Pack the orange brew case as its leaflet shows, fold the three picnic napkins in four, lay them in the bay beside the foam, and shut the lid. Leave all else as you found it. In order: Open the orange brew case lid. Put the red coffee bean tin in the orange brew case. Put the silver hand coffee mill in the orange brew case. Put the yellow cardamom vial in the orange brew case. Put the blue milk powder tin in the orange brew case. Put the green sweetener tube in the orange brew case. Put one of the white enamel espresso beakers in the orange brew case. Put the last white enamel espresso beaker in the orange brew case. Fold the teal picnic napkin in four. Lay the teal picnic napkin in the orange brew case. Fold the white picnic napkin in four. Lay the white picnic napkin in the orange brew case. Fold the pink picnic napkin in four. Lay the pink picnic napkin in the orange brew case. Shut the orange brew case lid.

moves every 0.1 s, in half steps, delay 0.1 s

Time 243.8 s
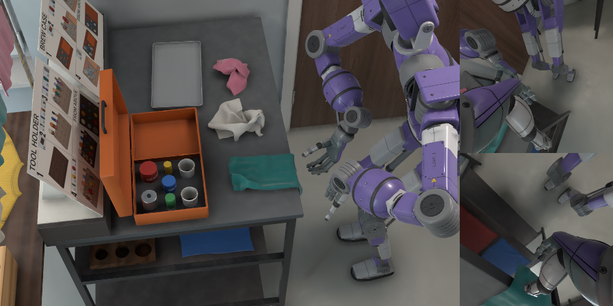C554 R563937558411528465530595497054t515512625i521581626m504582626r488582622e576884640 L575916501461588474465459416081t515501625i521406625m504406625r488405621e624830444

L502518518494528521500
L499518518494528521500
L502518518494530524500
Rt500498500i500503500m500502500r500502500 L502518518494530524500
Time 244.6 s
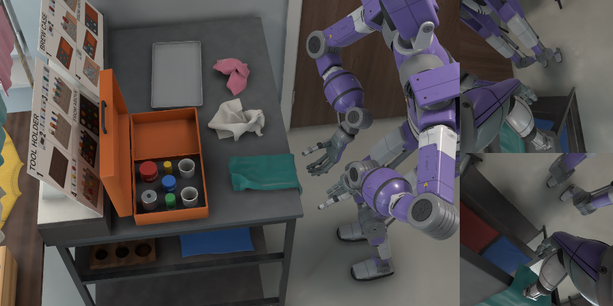C554 R564937559409519464523597495078t515500625i521593626m504593626r487594622e578885640 L574923510425566491451436441081t515501625i521406625m504406625r488405621e622835445

R503504500495498514500 L499518516492530523500
R501504501495498514500 L499518516492530523500
R503504503495498514500 L499518516494528521500
R503504503496498513500 L499518516494528521500
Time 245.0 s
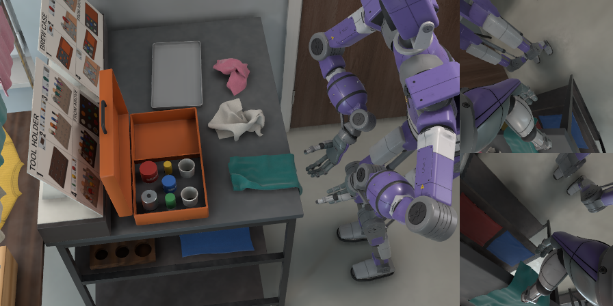C554 R564937559408510462514599492080t515499625i521594626m504594626r487595622e580886640 L573926513416554503451427453081t515501625i521406625m504406625r488405621e621839446

R501504501496498516500 L499520516494530524500
R503504500496500516500 L499520516494528524500
R503506500496500513500 L499520518491518527500
R504506501496498513500 L497520524488508533500
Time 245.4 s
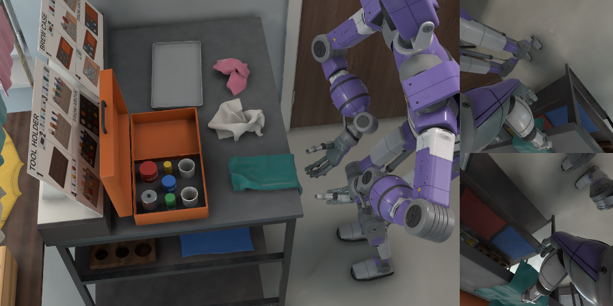C554 R564938559408499461504599490080t515499625i521594626m504594626r487595622e583888640 L572929517409539516458416466081t515501625i521406625m504406625r488405621e621844448

R501504501496498516500 L497522527490502537500
R501504501496498516500 L495522528491500538500e485566530
R501504501495498514500 L495520526490500537500
R501504501495498514500 L495522526490500537500
